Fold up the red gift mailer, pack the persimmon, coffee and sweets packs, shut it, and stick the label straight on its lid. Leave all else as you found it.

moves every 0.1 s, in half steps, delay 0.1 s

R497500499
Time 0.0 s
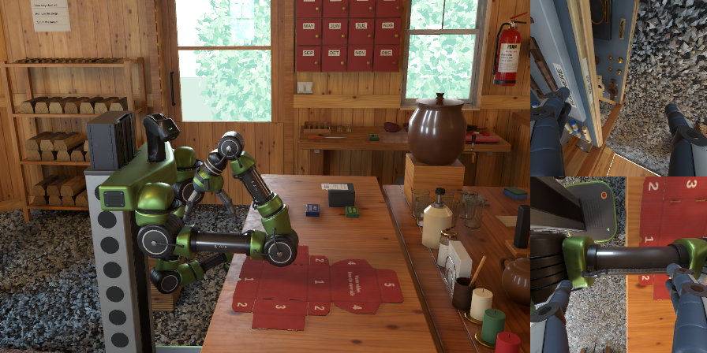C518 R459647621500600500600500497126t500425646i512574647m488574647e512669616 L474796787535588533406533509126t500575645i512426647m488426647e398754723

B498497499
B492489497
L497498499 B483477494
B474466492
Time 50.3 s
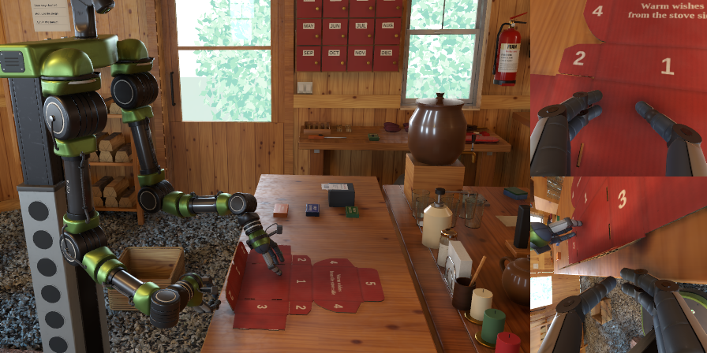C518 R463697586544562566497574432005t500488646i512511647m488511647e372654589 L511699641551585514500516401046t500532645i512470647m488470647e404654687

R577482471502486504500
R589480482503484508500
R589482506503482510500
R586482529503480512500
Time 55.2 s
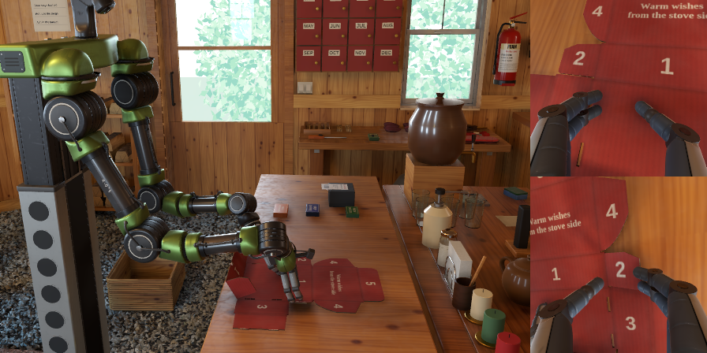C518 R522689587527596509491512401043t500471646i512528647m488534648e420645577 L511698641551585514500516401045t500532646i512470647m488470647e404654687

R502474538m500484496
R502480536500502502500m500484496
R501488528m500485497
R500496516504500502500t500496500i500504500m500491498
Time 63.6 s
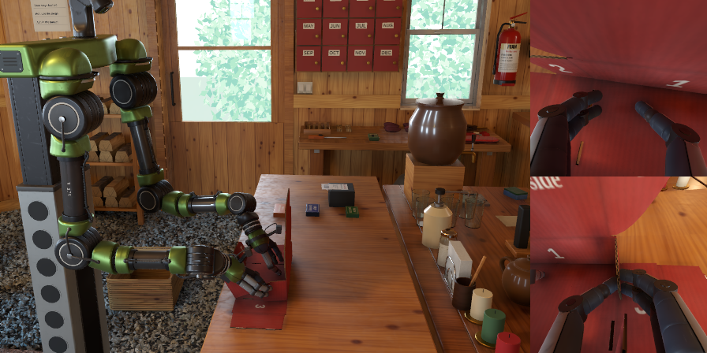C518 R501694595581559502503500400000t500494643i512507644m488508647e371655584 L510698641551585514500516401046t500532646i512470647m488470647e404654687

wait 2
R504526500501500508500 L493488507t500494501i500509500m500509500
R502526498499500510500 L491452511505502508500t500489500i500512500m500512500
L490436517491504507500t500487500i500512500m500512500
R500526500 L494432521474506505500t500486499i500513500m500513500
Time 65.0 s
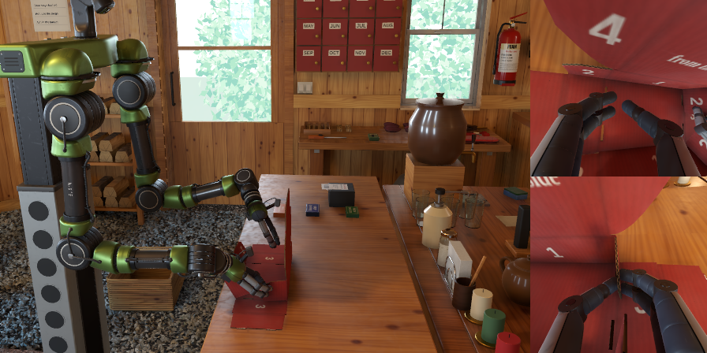C518 R501694595579561502503500400000t500494643i512507644m488507647e371655584 L507683654544584468489470405005t500512645i512490646m488490646e400655693

L534506607451506495500i500498501m500497501
L541514612453506495500i500495502
L553522597457504495500
L570530573463504494500
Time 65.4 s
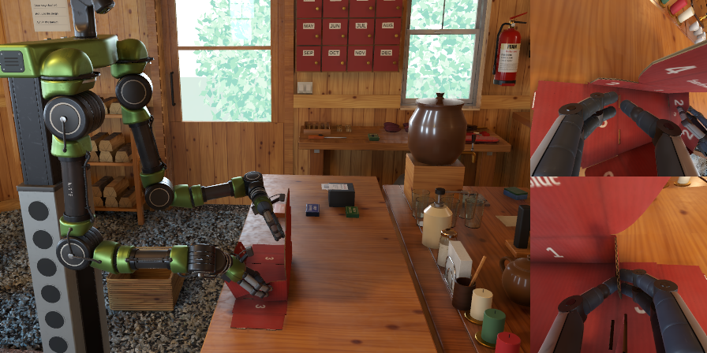C518 R501694595579561502503500400000t500494643i512507644m488508647e371655584 L512684670544571445484446417005t500511645i512490646m488490646e405654696

L588540535473502493500
L596548497481500494500
L570550460488500499500
L529546438490500505500
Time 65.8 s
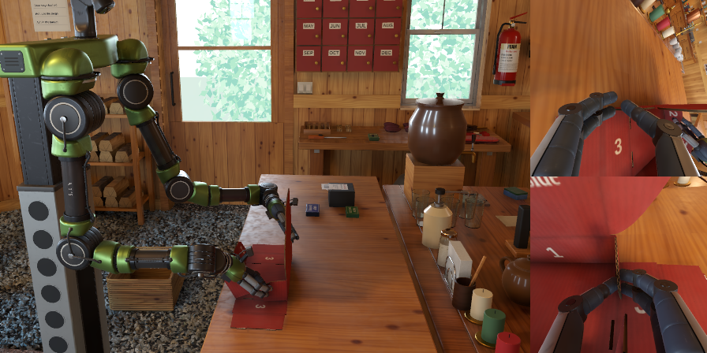C518 R501694595579561502503500400000t500494643i512507644m488508647e371655584 L526690676545560434481434428006t500512645i512490646m488489647e421650702

L476534448491502511500
L438520471494500515500
L417510479494500519500
L414504469496500521500
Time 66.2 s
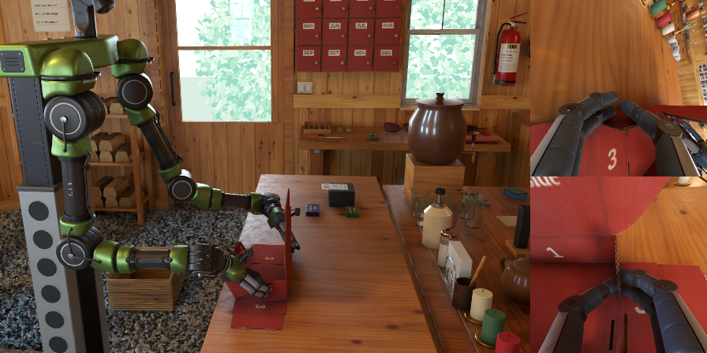C518 R501694595579561502503500400000t500494643i512507644m488508647e371655584 L523695669541559431485429431006t500512645i512490646m488489647e424649701

L422502448498498516500
L436500431499496508500
L457500416498488502500
L476500412498480500500
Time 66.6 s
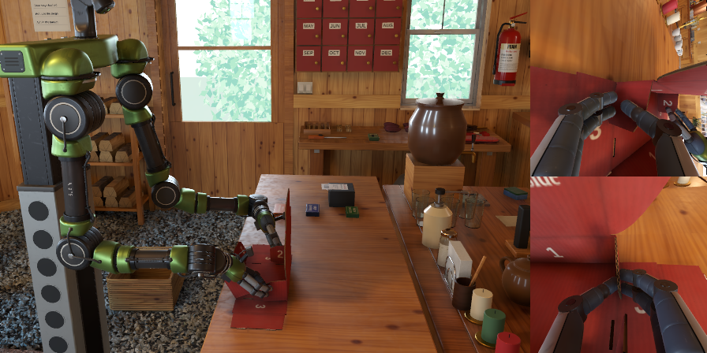C518 R501694595579561502503500400000t500494643i512507644m488508647e371655584 L511695661538561431492428432004t500510645i512490646m488489647e411653697

L496502412498476500500
L511502418500476500500t500507503
L514500444t500505502
L507500475t500505501
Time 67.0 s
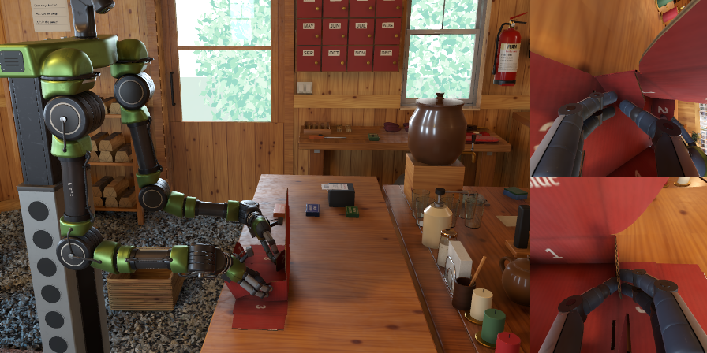C518 R501694595579561502503500400000t500494643i512508644m488508647e372655584 L510695648546561435500427431005t500511645i512490646m488489647e401654694

L494500517500506500500
L479498551500516500500t500502501
L455484565500522500500
L431470568500524500500
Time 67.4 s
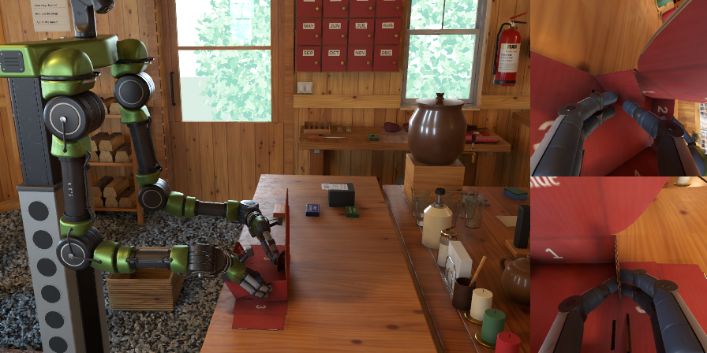C518 R501694595579561502503500400000t500494643i512508644m488508647e371655584 L509695650544561434498427432009t500515646i512490646m488489647e401654694

L418466573504520502500t500499500
L419472583506514503500t500498499
L426486599511508505500
L435498608513504505500t500498499
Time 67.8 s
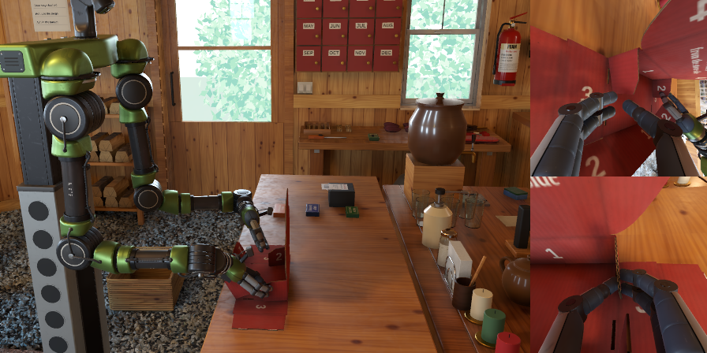C518 R501694595579561502503500400000t500494643i512508644m488508647e371655584 L497690663537562431492428431008t500514646i512490646m488489647e395655694

L431508606511504507500
L424516593509506507500
L408524556503508506500
L403530517496510504500
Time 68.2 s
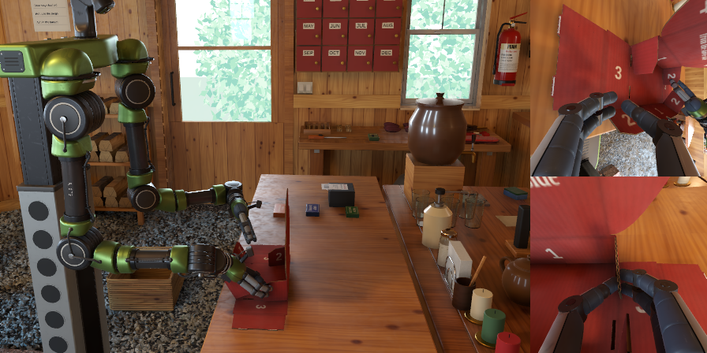C518 R501694595579561502503500400000t500494643i512508644m488508647e371655584 L485691680534567434492432427006t500512646i512490646m488489647e391655693

L422530470490510501500
L451526443486508500500
L478518446488506499500
L492514461t500507503
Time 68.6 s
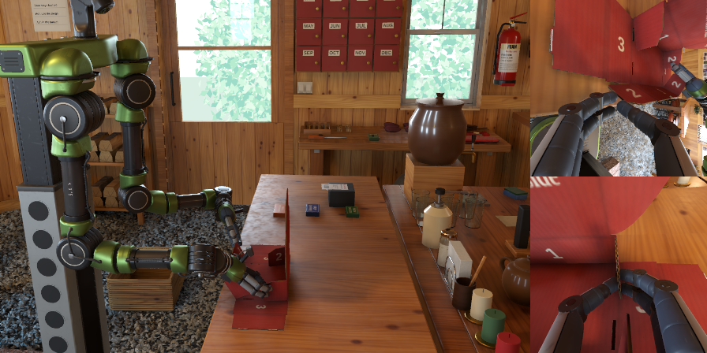C518 R501694595580561502503500400000t500494643i512508645m488508647e372655584 L473695677530563429489428432000t500505642i512490646m488489647e384655690

Lt500510505
Lt500505502
hold
hold
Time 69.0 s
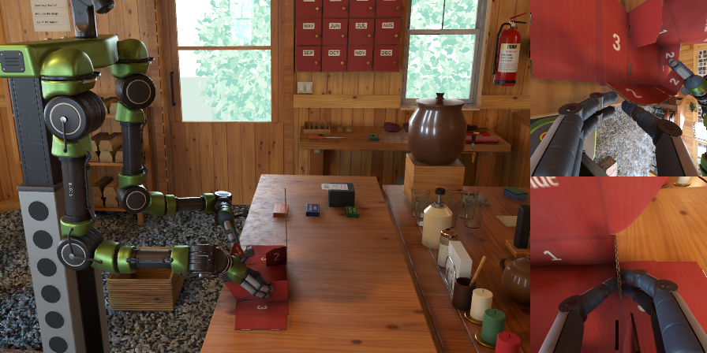C518 R502694595579561502503500400000t500494643i512508645m488508647e372655584 L473696673529562427488426433007t500513646i512490646m488489647e383654689

Lt500499500
hold
L502502498
hold
L502502498
Lt500500499
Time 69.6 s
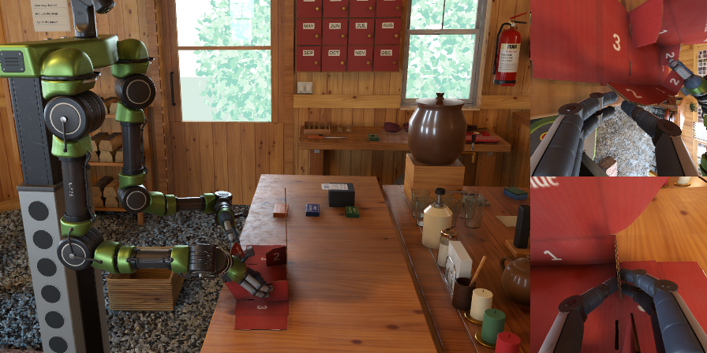C518 R501694595579561502503500400000t500494643i512508645m488508647e372655584 L473696673529562427488426433006t500512646i512490646m488489647e383655689

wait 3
L507490489500496502500
L516482480500492504500
L537478474499498506500t500500501
L557478472499506508500
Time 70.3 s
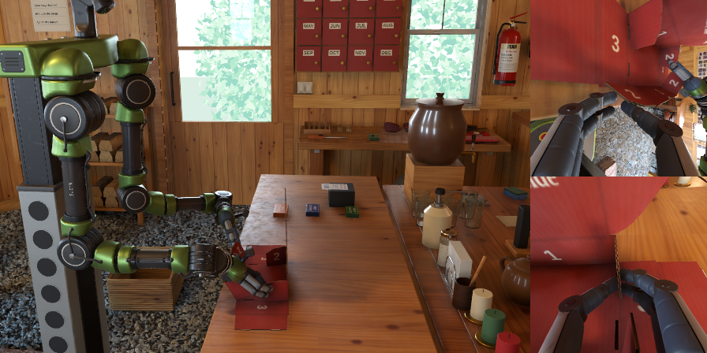C518 R501694595579561502503500400000t500494643i512508645m488508647e372655584 L474695672530562427490426433006t500512645i512490646m488489647e383654689

L568480462497512510500
L567482450499516512500
L553484434499518512500
L538486423499518512500
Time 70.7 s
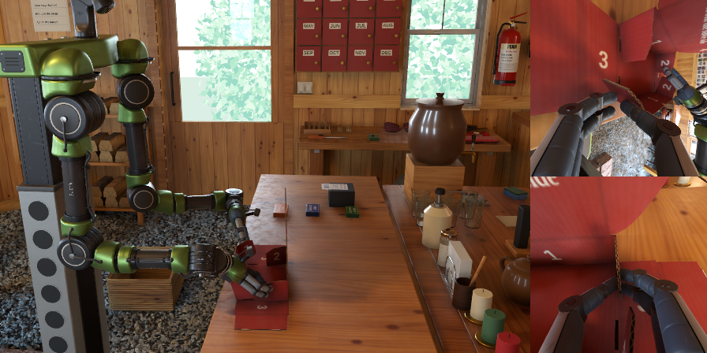C518 R502694595579561502503500400000t500494643i512508645m488508647e372655584 L483692667523563426491425434005t500511645i512489646m488489647e391655693

L519492415499516510500t500502500
L501498413499512508500
L485508419501508506500t500503501
L476512432
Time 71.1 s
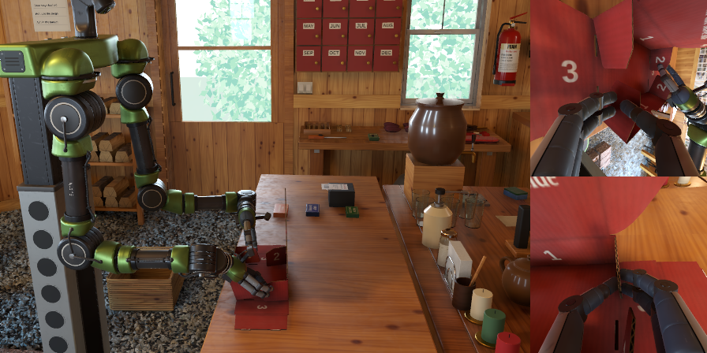C518 R502694595579561502503500400000t500494643i512508645m488508647e372655584 L488690654512564424489424435005t500511645i512489646m488489647e399655694

L479512454
L488506479t500499500
L506496517
L522488554498498498500
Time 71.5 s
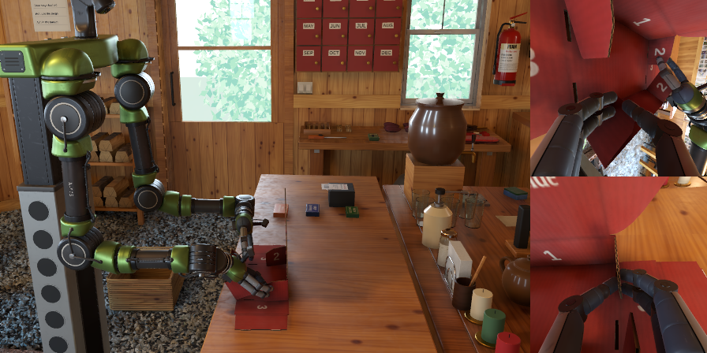C518 R501694595579561502503500400000t500494643i512508645m488508647e372655584 L485692646509564424489425435007t500513646i512489646m488489647e396655694

L525488580500494496500
L512494589499488492500m500501500
L475504569501484490500
L442512543502480486500
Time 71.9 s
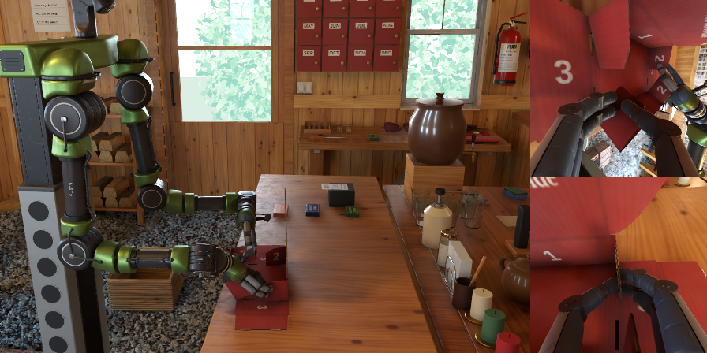C518 R502694595579561502503500400000t500494643i512508645m488508647e372655584 L488690656513563424490424436006t500512646i512489646m488489647e399655695

L418518519502478486500
L410522506502478486500
L414522487503482488500m500499500
L426522466501486490500
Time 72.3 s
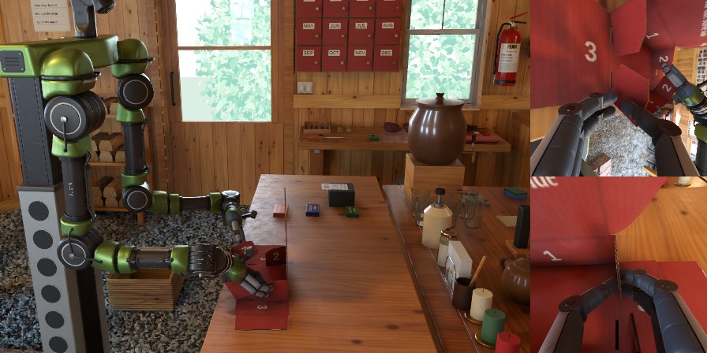C518 R501694595579561502503500400000t500494643i512508645m488508647e372655584 L478693662527562426491426434006t500512646i512489646m488490647e383655691

R496526498 L448516433
L467512405
L483506383500498500500
L492502372
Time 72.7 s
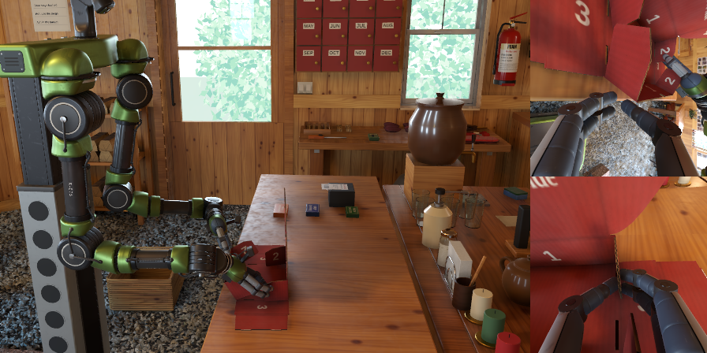C518 R501694595579561502503500400000t500494643i512508645m488508647e372655584 L468695654534561429492426433006t500512646i512489646m488489647e369652689

L496500368
L498498367500500500500
L509494376
L520488391
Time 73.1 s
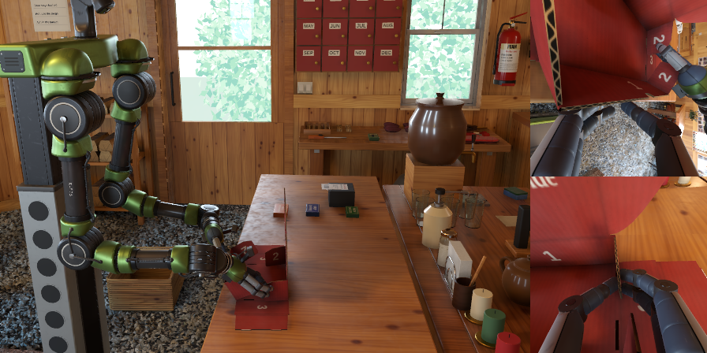C518 R501694595579561502503500400000t500494643i512508645m488508647e372655584 L467696634534562429493427433006t500512646i512489646m488489647e367652697

R496522498 L537480419
R496518498500500504500 L547474449
R496516500502504496500 L541478473
R494518501500508486500
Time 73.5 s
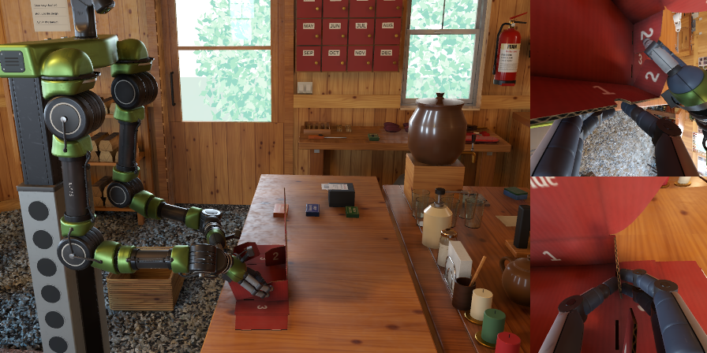C518 R501694595579561502503500400000t500494643i512508645m488508647e372655584 L472693620534562429493427432007t500512646i512488647m488489647e375653699

R492520501502508478500
R492522501501508476500
R492526499500504480500
R492528499501502488500m500479489 Li500502500
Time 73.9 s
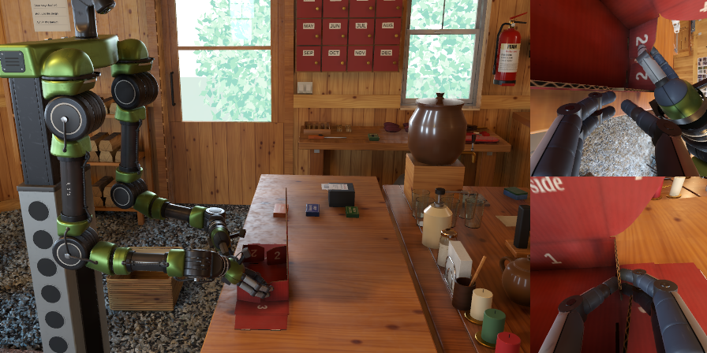C518 R502694595586551499499500400000t500494643i512508645m488508647e368654584 L474692618534562429493426433007t500512646i512488647m488489647e377654698

R492530499 Li500503499
R494530499500500496500
hold
hold
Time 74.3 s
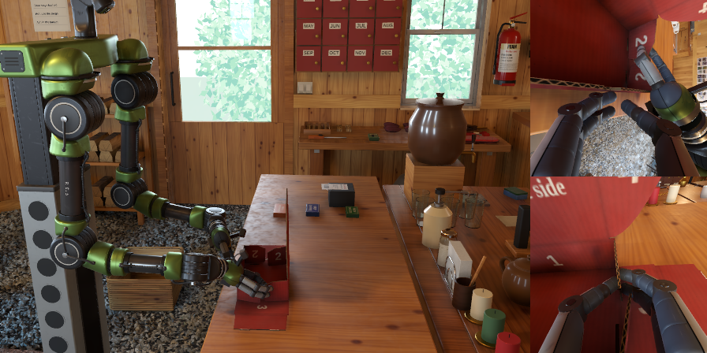C518 R501694595588548498498500400000t500494643i512508646m488508647e367654584 L475692618534562429493426433006t500512646i512489647m488489647e377654698

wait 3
L500502496
Li500501500
hold
hold
L484500538t500504499i500495500m500497500
L471500582t500512500i500485500m500488500
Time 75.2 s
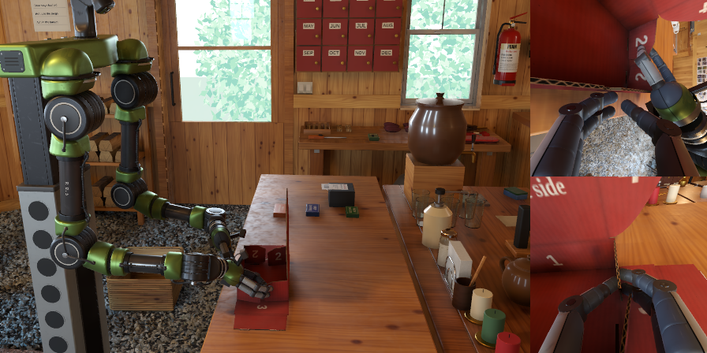C518 R501694595588548498498500400000t500494643i512507646m488508647e367654584 L475692618534561429493426433006t500512646i512490646m488489647e378654698

L471502622t500519500i500480500m500482500
L481502637
L493502642m500490500
L502500643
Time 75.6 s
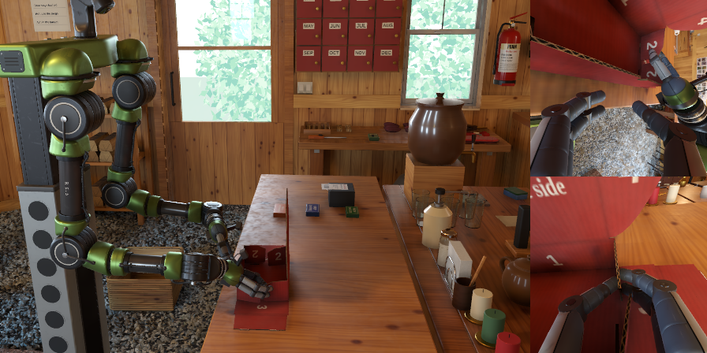C518 R501694595588548498498500400000t500494643i512507646m488508647e367654584 L471692637534561429493426433040t500529646i512472646m488473647e370652696

L514498641504504504500
L529494636511508505500
L561490612515516504500
L587488581519522504500
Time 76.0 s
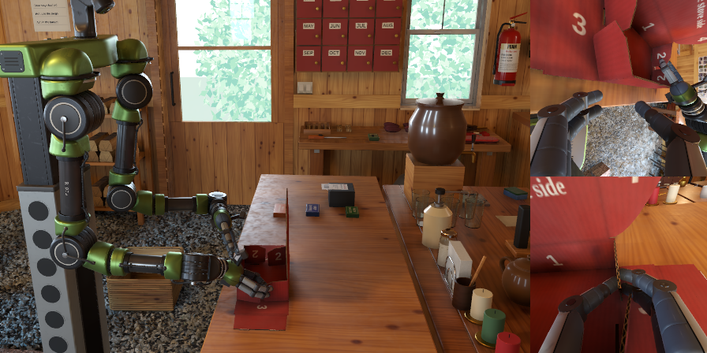C518 R501694595588548498498500400000t500494643i512507646m488508647e367654584 L473691660532563429492427432045t500531646i512470646m488470647e373653689

L612488526514528496500
L618490477509528491500
L604492436503524490500
L580494419501516492500
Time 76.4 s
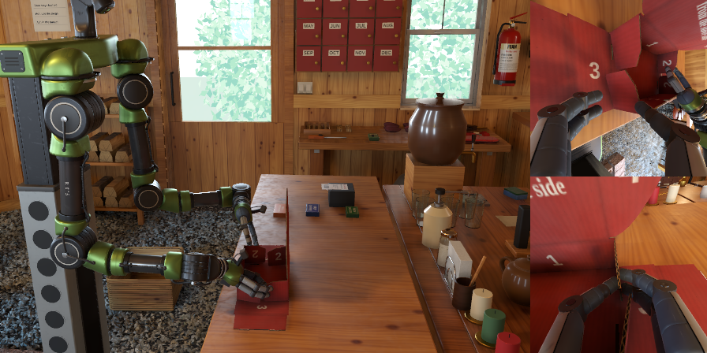C518 R501694595588548498498500400000t500494643i512507646m488508647e367654584 L490690664523567430480432429045t500531646i512470646m488470647e395655694

L547496416
L523496431
L508494485
L505488544t500499500
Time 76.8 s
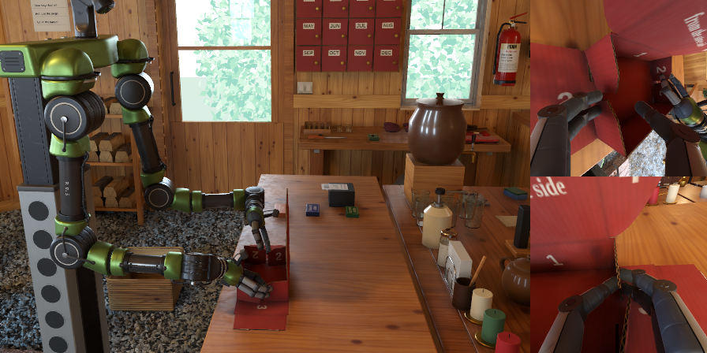C518 R501694595588548498498500400000t500494643i512508646m488508647e367654585 L498689652521567429475433430045t500531646i512470646m488469647e405654695

L508486590506496499500t500494499i500503500m500504500
L510484608514494502500t500492498i500505499m500506499
L512484611523488506500t500499500i500502500m500502500
L516484611531486507500
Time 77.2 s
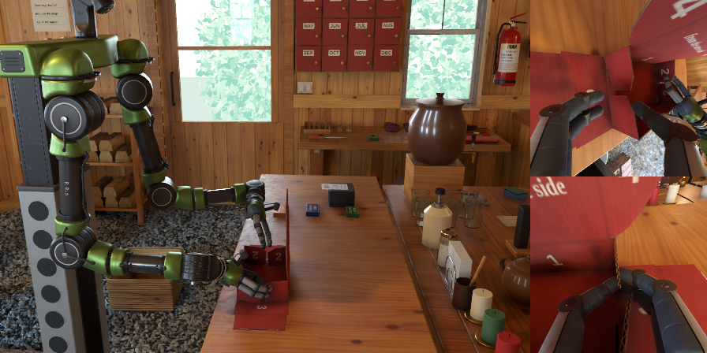C518 R501694595588548498498500400000t500494643i512508646m488508647e367654584 L499687665522570432476436427036t500526645i512473646m488473646e407654697

L520484608535484508500
L520490604537484508500
L517518585531486507500
L511544559523488506500
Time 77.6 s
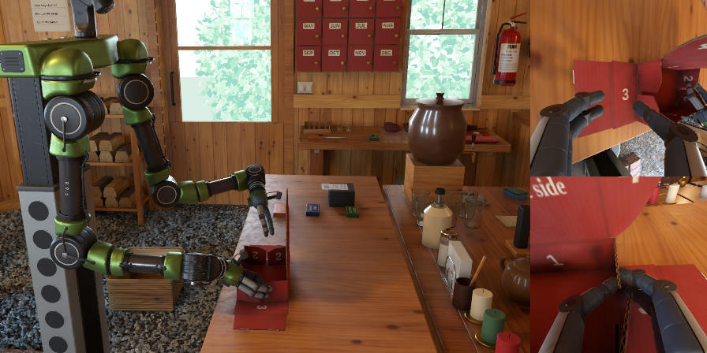C518 R501694595588548498498500400000t500494643i512508646m488508647e367654584 L502685684524582448486450415040t500529646i512472646m488472647e409653699

L505546532
hold
hold
hold
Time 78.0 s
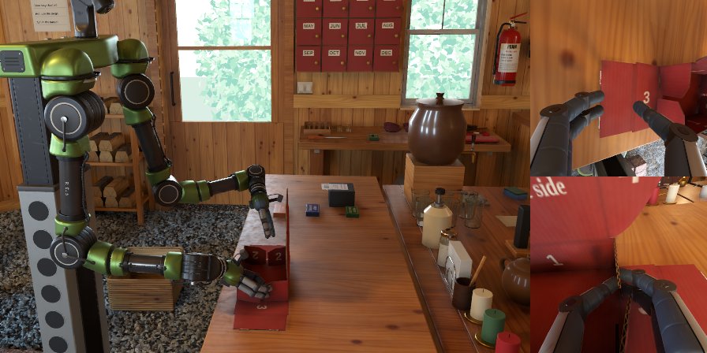C518 R501694595588548498498500400000t500494643i512508646m488508647e367654585 L503691690525586455490456411040t500529646i512472646m488472647e410653700

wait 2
R496530500499500494500 L506512497500502500500
L510524497500504500500
L512536497
L511538495500504500500
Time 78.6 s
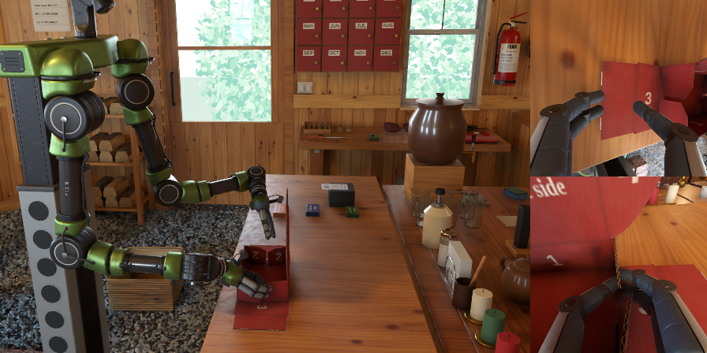C518 R501694595588548498497500400000t500494643i512507646m488508647e367654584 L504693690524586455489456411040t500529646i512472646m488472647e411652701

L507528491
L505514487
L500504484
L500504478
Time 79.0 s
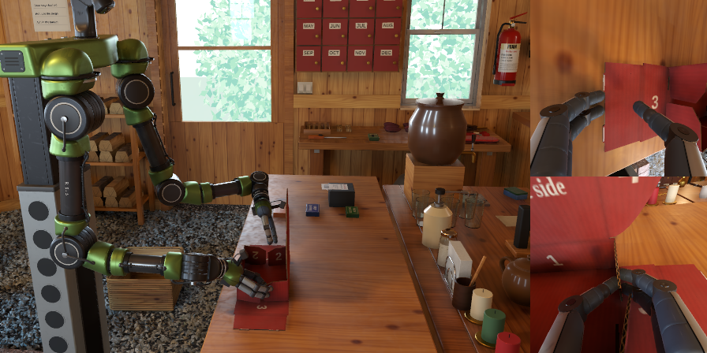C518 R501694595588548498497500400000t500494643i512507646m488508647e367654584 L505697689524586454488456411039t500529646i512472646m488473646e413652701

L499502476
L499502476m500498501
L500502480502500500500
R496530502 L500500482506500501500
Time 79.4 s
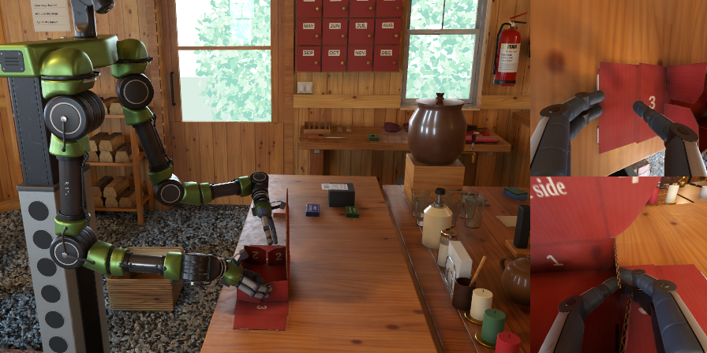C518 R501694595588548498497500400000t500494643i512508646m488508647e367654585 L505697687524586455488456411041t500529646i512472646m488470646e413652700

L500496484510498501500m500504501
L500490484516496500500m500506500
L500482484520494500500m500508500
L500474482526492499500m500510499
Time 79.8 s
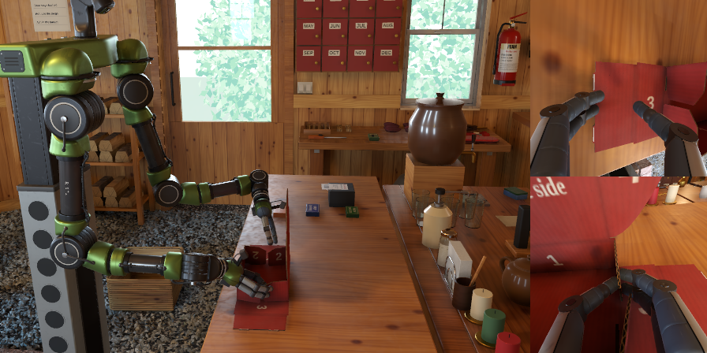C518 R501694595588548498497500400000t500494643i512508646m488508647e367654585 L505696685523589460489462408043t500529646i512472646m488465648e411653699

L500468478532490498500m500512498
L499466474536490500500m500514498
L498468468536490500500m500515497
L500468462536490500500m500517497
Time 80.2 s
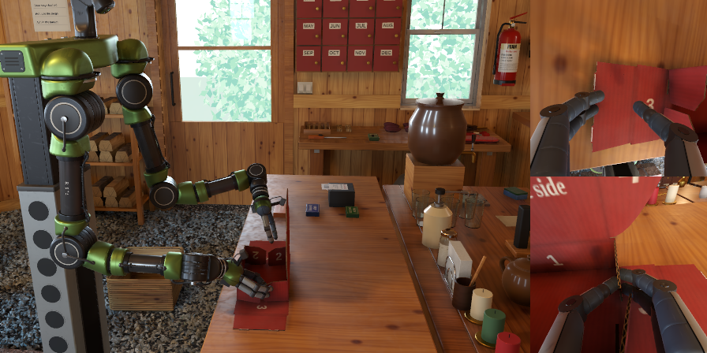C518 R501694595588548498497500400000t500494643i512508646m488508647e367654584 L505692683525594477493478403044t500529646i512472646m488464648e408653697

L498470460526492499500m500518496
L497472458m500519496
L496476460m500521495
L496480462500498500500m500520495
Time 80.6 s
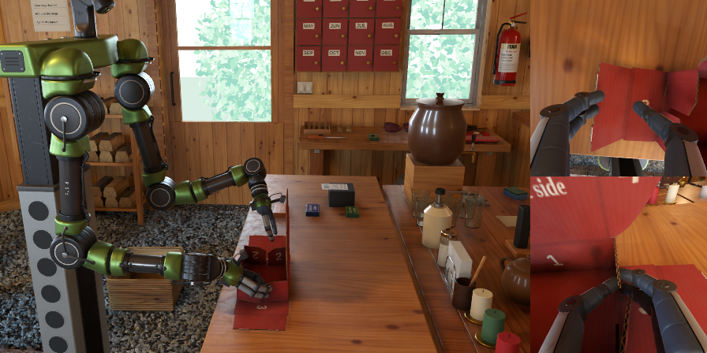C518 R501694595588548498497500400000t500494643i512508646m488508647e367654585 L506687679526596494497495400043t500529646i512472646m488466648e407654694

L497488468m500521495
L498496480496500500500t500504500i500496501m500517496
L501498510484502502500
L502500540472506501500i500496500m500509498
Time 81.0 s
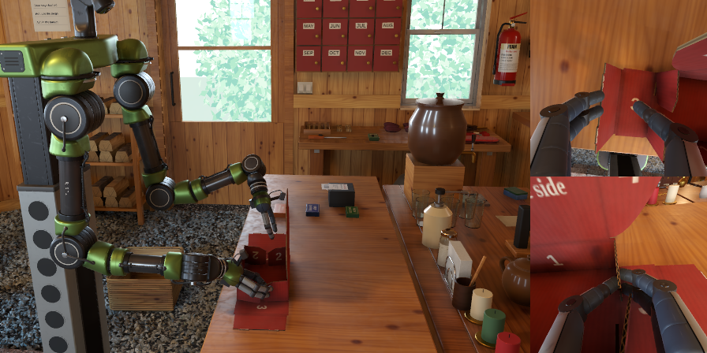C518 R501694595588548498497500400000t500494643i512508646m488508647e367654585 L505683675527596495498496400040t500529646i512472646m488474645e408653693

L505510560462510502500m500505500
L503522566458512501500m500495502
L502536558456512501500m500488503
L499546546456512501500m500488502
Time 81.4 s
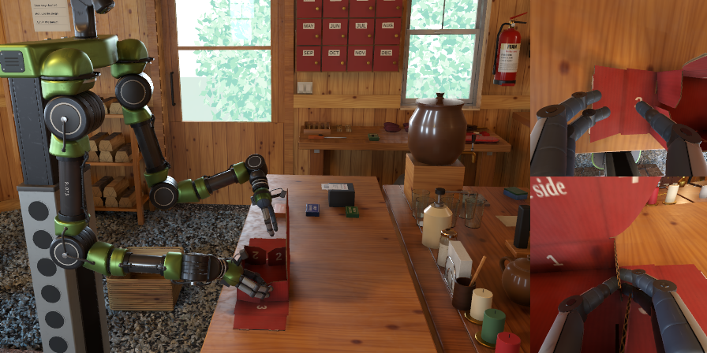C518 R501694595588548498497500400000t500494643i512508646m488508647e367654584 L506684682525594478493479403041t500533646i512468647m488481644e410653696

L499554530456510499500m500491501
L498556516458510499500
L499544506470508499500
L500524502484504500500
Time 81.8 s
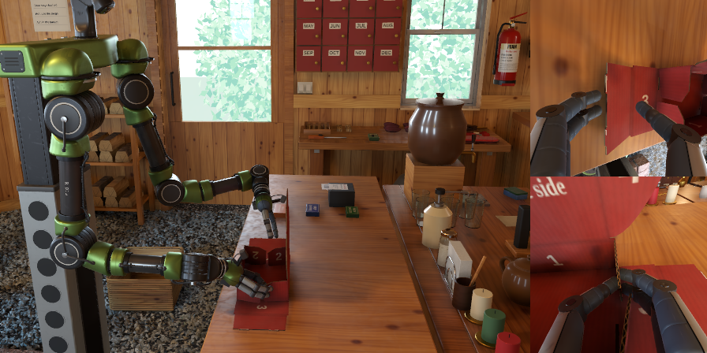C518 R501694595588548498497500400000t500494643i512508646m488508647e367654584 L506692688523585453487455412047t500533646i512468647m488469646e414652701

hold
hold
hold
L497500472500500500500
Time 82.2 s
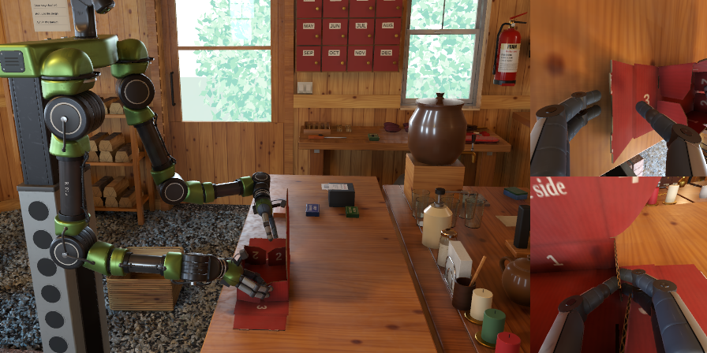C518 R501694595588548498497500400000t500494643i512508646m488508647e367654584 L506695688522582447485449415048t500533646i512468647m488469646e415651702

L494502448498502500500
L490500425
L487500415
L486498413504498500500
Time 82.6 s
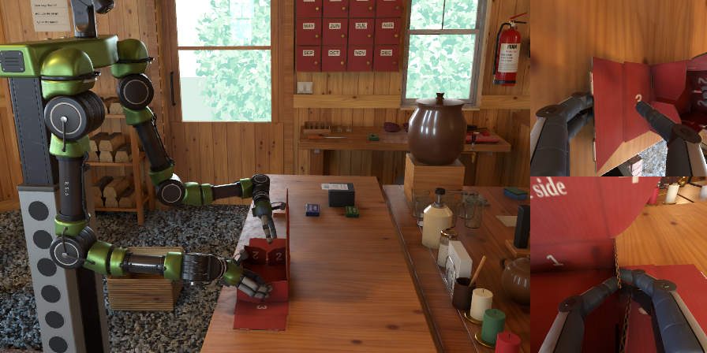C518 R501694595588548498497500400000t500494643i512508646m488508647e367654584 L505695680522581446485448416048t500533646i512468647m488469646e414652700

L486498413508498499500
L485494417513500494500
L483488421519502490500
L486476425525502489500i500505500
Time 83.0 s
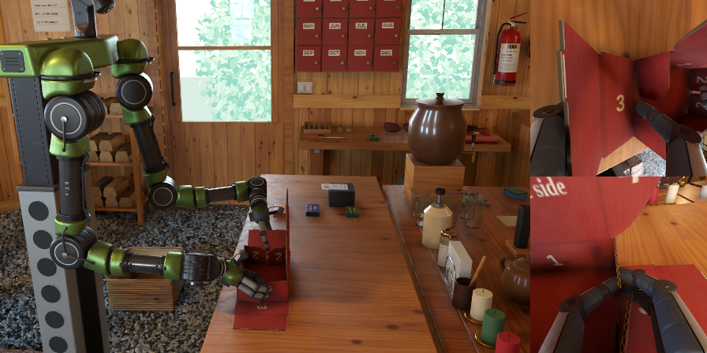C518 R501694595588548498497500400000t500494643i512508646m488508647e367654585 L503695667523584450485453413051t500533646i512463647m488467646e408653696

L488464429531498491500i500507500
L494458428536492494500t500501500i500507499
L496460430532490497500i500508499
L498456460510496499500i500508499
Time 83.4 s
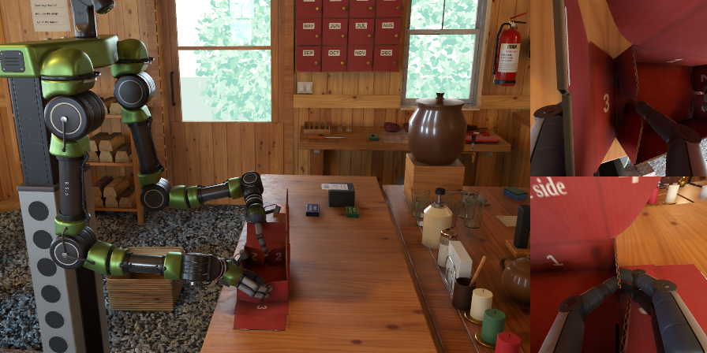C518 R501694595588548498497500400000t500494643i512508646m488508647e367654585 L501690656528590466484469406050t500533645i512464647m488467646e403654693

L500450500484504500500i500508499
L502442540466508500500i500509499m500502500
L505438566455508497500
R496526502499500490500 L509440582453504495500i500507499
